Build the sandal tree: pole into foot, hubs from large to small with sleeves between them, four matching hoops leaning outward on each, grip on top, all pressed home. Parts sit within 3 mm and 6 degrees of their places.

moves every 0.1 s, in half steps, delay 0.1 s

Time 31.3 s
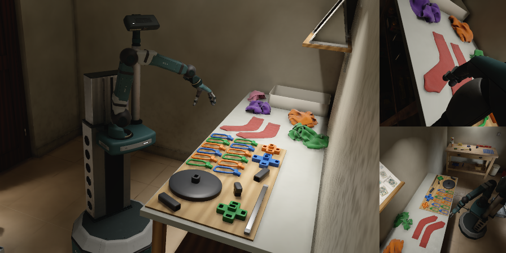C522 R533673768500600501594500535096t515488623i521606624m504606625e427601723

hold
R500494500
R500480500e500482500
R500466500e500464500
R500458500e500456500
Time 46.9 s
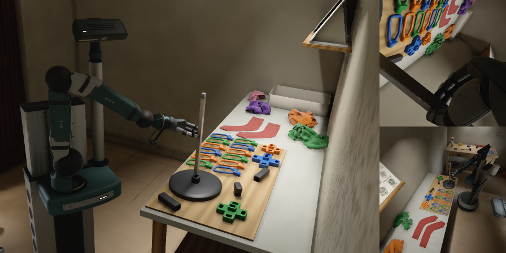C522 R521651600592519466533509594017t515528624i520560625m505559626e390591568

R500500500500500500500
hold
R500500500
R500508502500500498500
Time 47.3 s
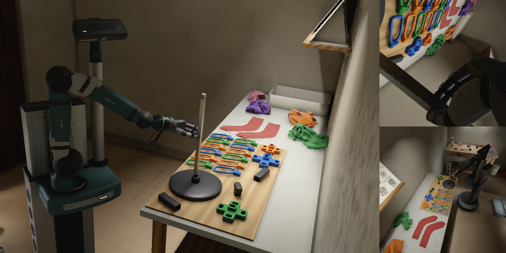C522 R521651600592519466533509594017t515528624i520560625m505559626e390591568

R500514504500498496500
hold
hold
hold
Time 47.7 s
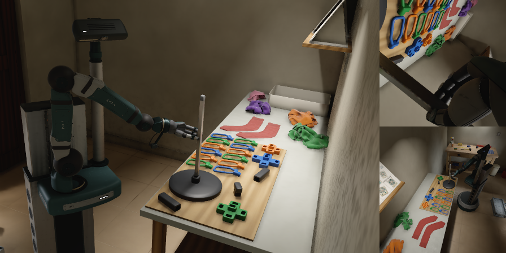C522 R521653601592518466533509594017t515528624i520560625m505559626e392591569

hold
R500508500498500500500
R500518500
R500520500
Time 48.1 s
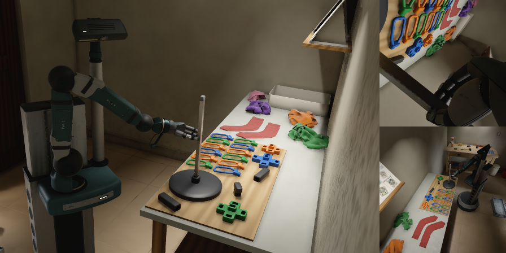C522 R521655601592518466533510594017t515528624i520560625m505559626e393591569

R500516498
R498508498
hold
hold
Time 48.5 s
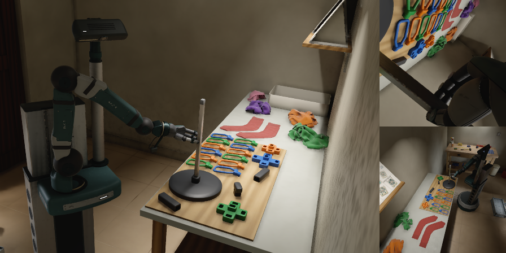C522 R521658600592518466533510594017t515528624i520560625m505559626e394591569

hold
R500506500
R500514500
R500516500
R500514500502500500500
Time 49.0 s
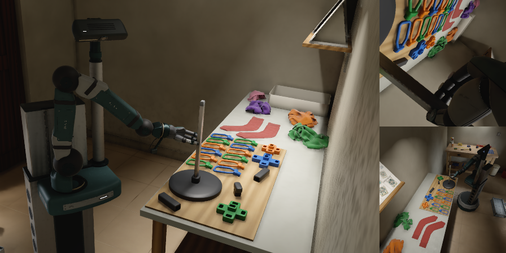C522 R521659601592517466533509594017t515528624i520560625m505559626e396591570

hold
hold
hold
R498512500t502514496i501491497m500495498
Rt501500500i500499500m500499500
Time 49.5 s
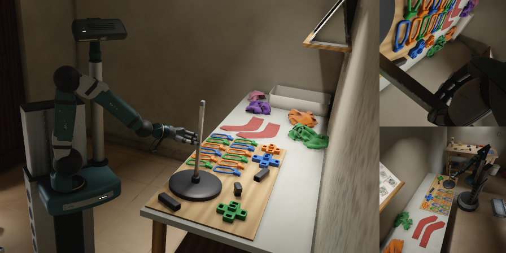C522 R521660601593517466533508594018t513527624i520560625m505560626e397591570

R500510500t500498500i500502500m500502500
Rt501497500i499505500m500505500
Rt501492500i500512500m500512500
Rt502492500i501512500m500513500
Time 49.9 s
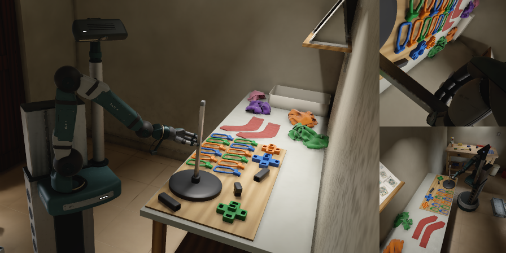C522 R521661601592518466533509594028t513523624i519566625m505565626e397591570

Rt502497500i501508500m500509500
hold
hold
Ri501500500
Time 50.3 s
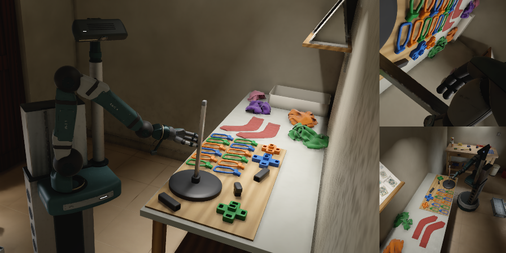C522 R521661601592518466533509594040t515519624i520574625m505574626e397591570

hold
R500498500
R500496500
hold
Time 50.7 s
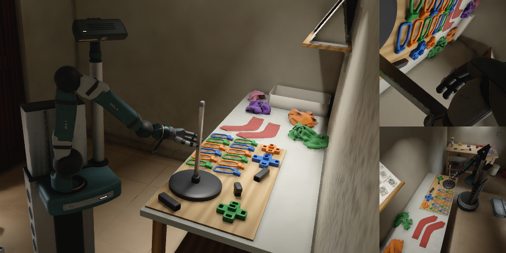C522 R521661601592518466533509594040t515520624i521574625m505574626e397591570

R490496503498498504500
R473494509495496511500
R451492509498496520500
R436498505505498528500
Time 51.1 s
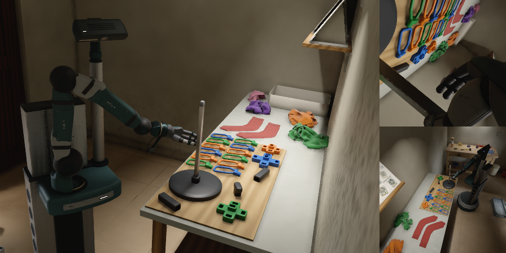C522 R515660602591525468530513595040t515520624i521574625m505574626e389591568

R442512488516508534500
R466528461531526541500
R488538443543540540500
R501536436544546535500
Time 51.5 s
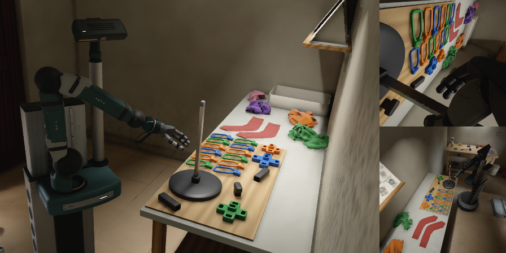C522 R506666595575555463543503590040t515520624i521574625m505574626e381592566

R509530431546550531500
R513524430545552525500
R516516428545552521500
R516512426544554517500
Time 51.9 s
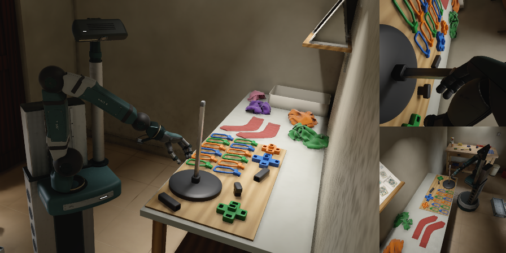C522 R507673581545581464575487565040t515520624i521574625m505574626e386591568

R518508424545556511500
R518504422545556507500
R517498420545558505500
R517496418544558501500
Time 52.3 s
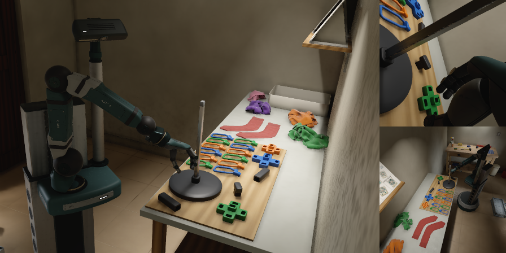C522 R510674565526594480595478522040t515520624i521574625m505574626e390591569

R515494416544558497500
R511492414542558493500
R505492413541558491500
R501494413543558491500
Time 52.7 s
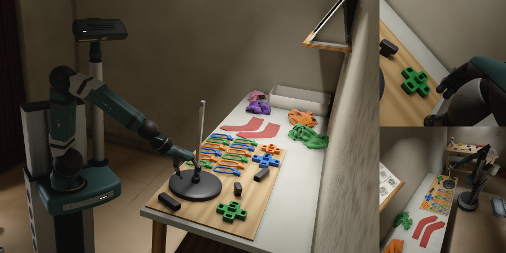C522 R513673549525597502593476472040t515520624i521574625m505574626e394591569

R495496414543558489500
R489498417541556488500
R483502417541556488500
R477506420541556488500
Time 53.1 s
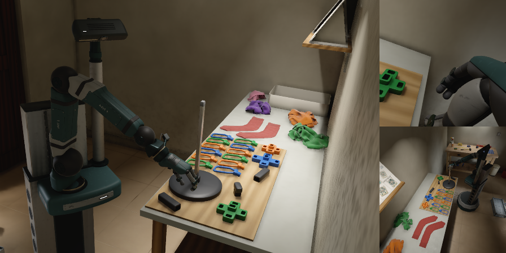C522 R511673532538591519570486429040t515520624i521574625m505574626e395591568

R477508432537550488500
R478506450527538491500
R484504467515522494500
R492502485506510497500
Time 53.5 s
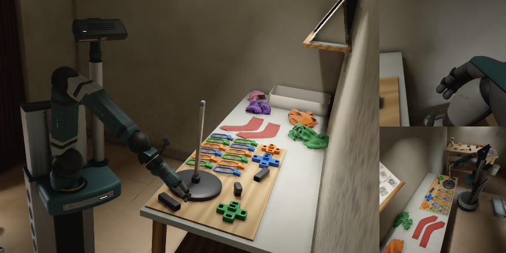C522 R508674522550583526546500411040t515520624i521574625m505574626e396591567

R497500494
hold
hold
hold
hold
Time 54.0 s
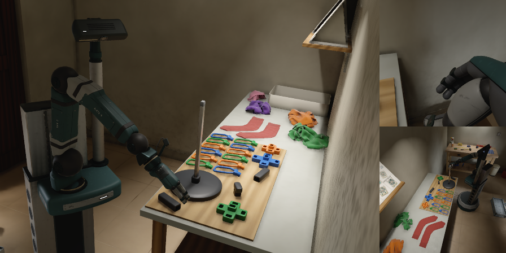C522 R508674521551582525545500410040t515520624i521574625m505574626e396591567

Rt500497501i499505501m500495497
Rt500487502i498515502m500482487
Rt500477500i495522500m501471467
Rt500474498i495523498m501477459
Rt500480497i496517497m502489465
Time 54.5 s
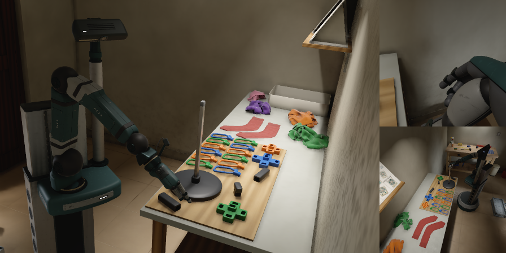C522 R508674521551582525545500410058t515498625i517596626m505545594e396591567

Rm501497485
Rm500499494
Rm500500496
Ri500502499
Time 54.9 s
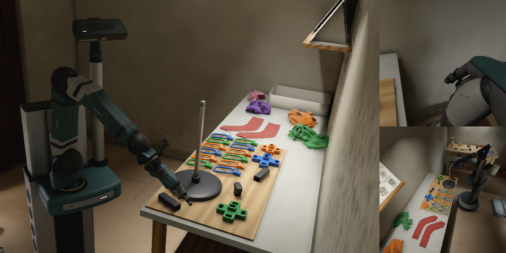C522 R508674521551582525545500410071t515488623i515604624m506543576e396591567

B493500501
B480500504
B465500508
B454499511
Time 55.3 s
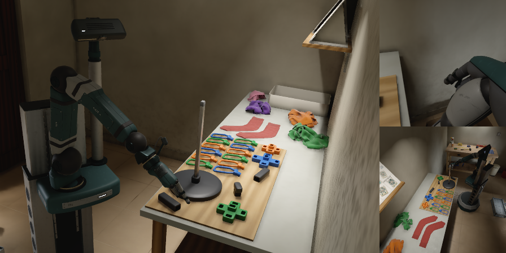C522 R504674529550582526545500411070t515488623i515602625m506543574e391591574

B446499512
B441499511
B440499511
B443499511
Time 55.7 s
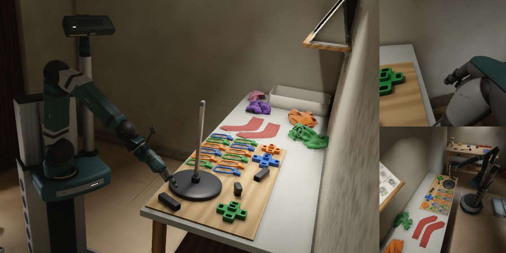C522 R490674554550582528549500413070t515488623i515602625m506543574e376591594

B449500509
B459500507
B472500507
B486500504
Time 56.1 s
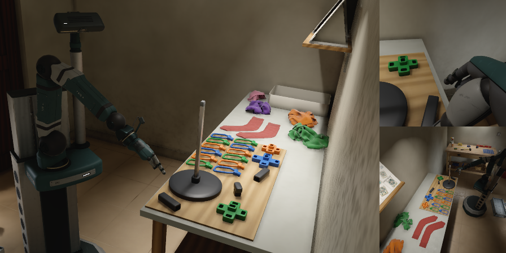C522 R480673571549582529551500414070t515488623i515602625m506543574e365591609

B496500504
B501500513
B502500527
R500500504 B502500540
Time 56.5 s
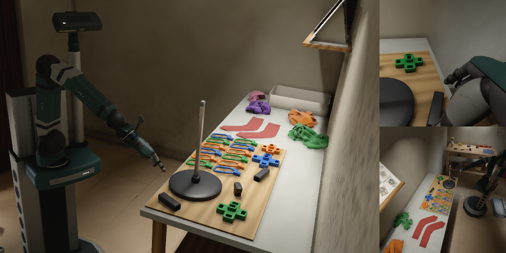C522 R482674577548582531554500416070t515488623i515602625m506543574e365591610

B502500551
B502500560
B502500567
R500500502 B503500572
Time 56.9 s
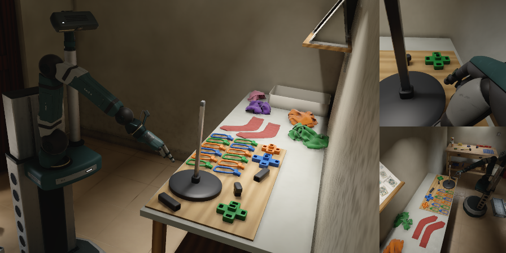C522 R488674600541582539568500427070t515488623i515602625m506543574e368591612

B503500575
B503500575
B503500573
B503500568
